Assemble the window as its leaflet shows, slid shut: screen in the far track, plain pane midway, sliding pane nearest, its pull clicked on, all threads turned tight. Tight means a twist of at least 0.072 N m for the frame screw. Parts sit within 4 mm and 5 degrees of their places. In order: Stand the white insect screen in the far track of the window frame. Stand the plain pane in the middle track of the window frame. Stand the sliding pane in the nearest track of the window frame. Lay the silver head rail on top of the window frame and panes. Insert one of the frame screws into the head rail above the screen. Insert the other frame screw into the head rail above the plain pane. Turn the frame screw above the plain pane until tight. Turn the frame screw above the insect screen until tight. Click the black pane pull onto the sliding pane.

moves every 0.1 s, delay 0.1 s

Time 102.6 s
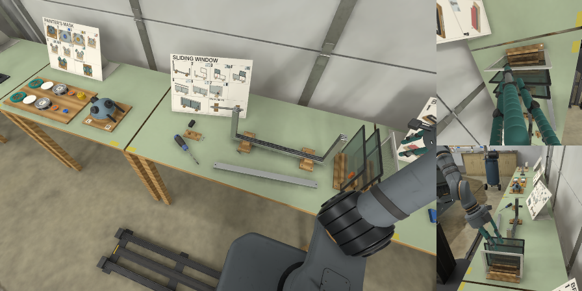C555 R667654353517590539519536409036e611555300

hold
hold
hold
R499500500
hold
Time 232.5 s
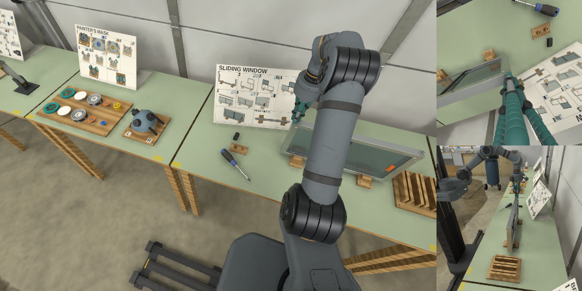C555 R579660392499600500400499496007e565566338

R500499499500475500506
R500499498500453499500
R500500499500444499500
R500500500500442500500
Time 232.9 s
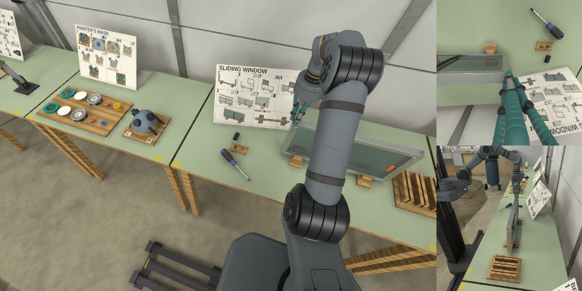C555 R579659391500600500413500450014e566565337

R500500500500442500500
R500500500500442500500
R500500500499442500500
R500500500499442500500
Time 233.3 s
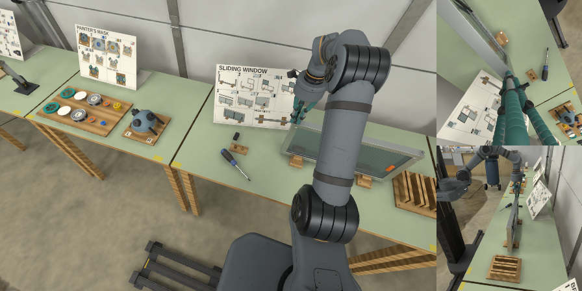C555 R579659391500600500485500401013e568564337

R500500500500442500500
R500500500500443500500
R500500500500443500500
R500500500500442500500
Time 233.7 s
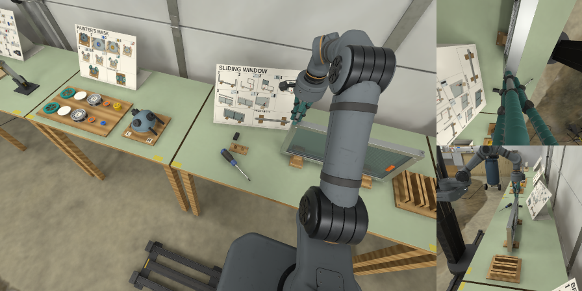C555 R579660391500600500575500433013e571564337

R500500500499442500500
R500500500499442500500
R500500500500442500500
R500500500500442500500
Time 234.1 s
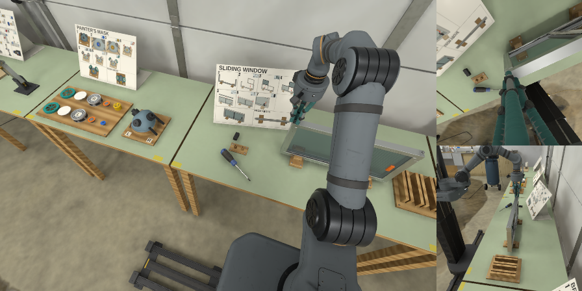C555 R579660391500600500600500505014e572565336

R500500500499442500500
R500500500499442500500
R500500500500442500500
R500500500500443500500
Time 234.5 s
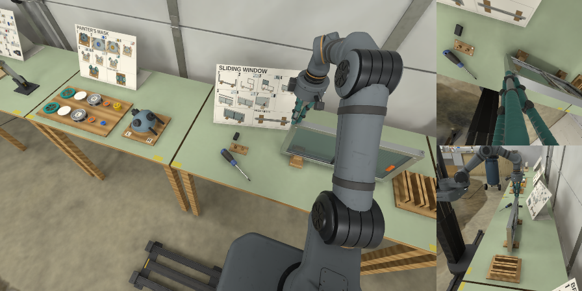C555 R579660391500600500558500581013e574566336

R500500500500443500500
R500500500500442500500
R500500500500442499500
R500500500500450499486
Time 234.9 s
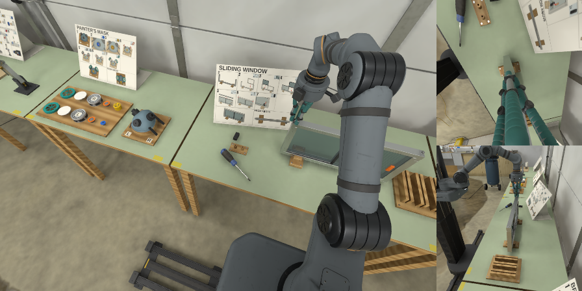C555 R579659391500600500474500597013e575566335

R500500500500491500500
R500500500500535501500
R499501499500555501500
R499500498500559500500
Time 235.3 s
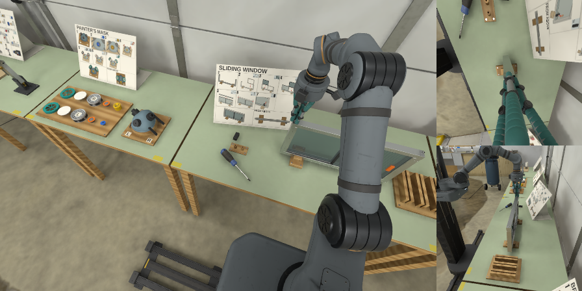C555 R579660392500600501491499600008e575566335

R499500498499559500500
R499500498499559501500
R499500498500559501500
R499500498500559501500
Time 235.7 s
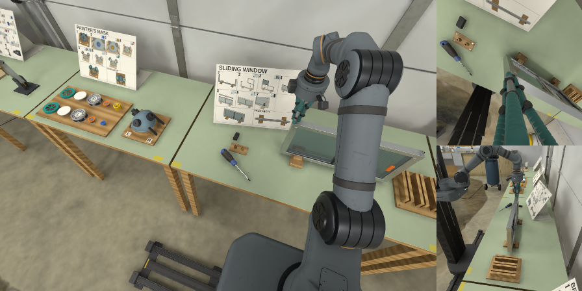C555 R579660391500600500564500577007e574566336

R499500498500559501500
R499500498500559501500
R499500498500559501500
R499500498500558501500
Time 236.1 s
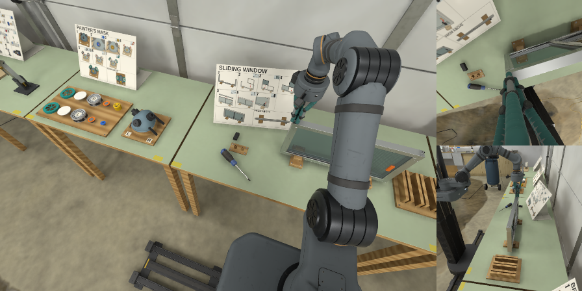C555 R579660391500600500600500498007e572565336

R499500498500558501500
R499500498499559501500
R499500498499559501500
R499500498500559500500
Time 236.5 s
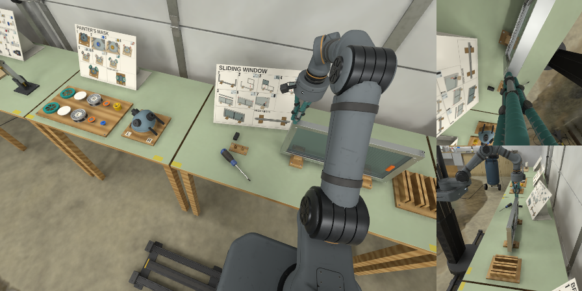C555 R579660391499600500562500421007e570564336

R500500498500559500500
R500500498500558501500
R500500498500558501500
R500500498500559500500
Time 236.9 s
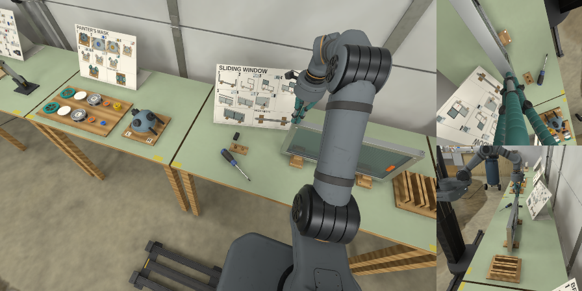C555 R579660391499600501478500402007e569564337

R500500498499559500500
R500500498499559501500
R500500498500559501500
R500500498500555500500
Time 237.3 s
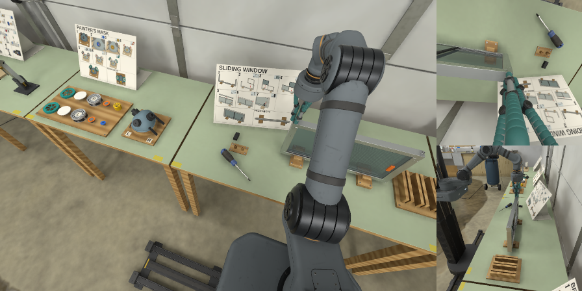C555 R579660391499600500410500456007e566565337

R500500498499534500500
R500500498499512500500
hold
hold
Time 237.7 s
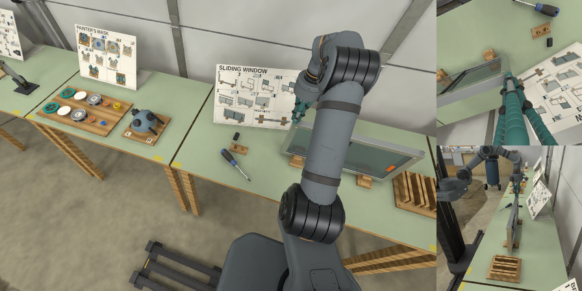C555 R579660391500600500400500496007e565566337

R500500499500500500500
hold
hold
hold
R500500500
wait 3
R500500500500496500510
R500500499500475500506
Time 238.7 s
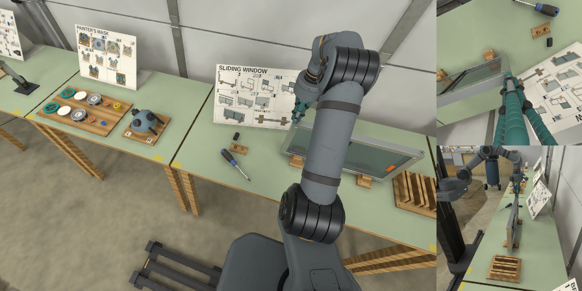C555 R579660392500600500400500496007e565566338

R500499499500453500500
R500499499500444500500
R500500499500443500500
R500501500500442499500
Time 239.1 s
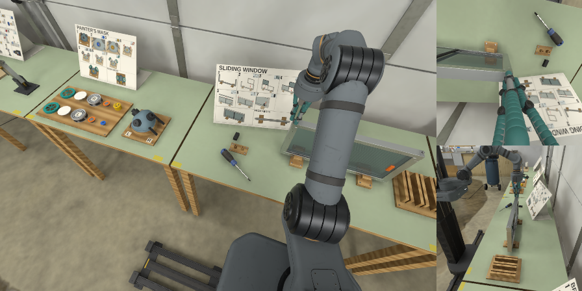C555 R578659391500600500427500432014e567565337

R500500500500442500500
R500500500499442500500
R500500501500442500500
R500500500500442500500
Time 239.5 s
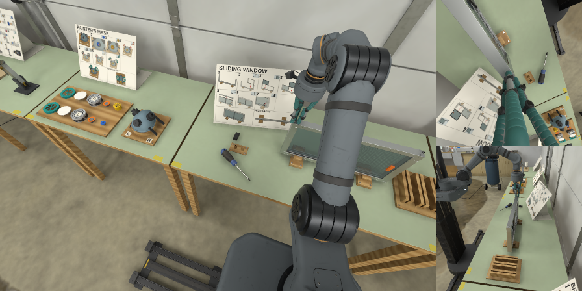C555 R579659391500600500496500400014e568564337

R500500500500442500500
R500500500500442500500
R500500500500443500500
R500500500499443500500
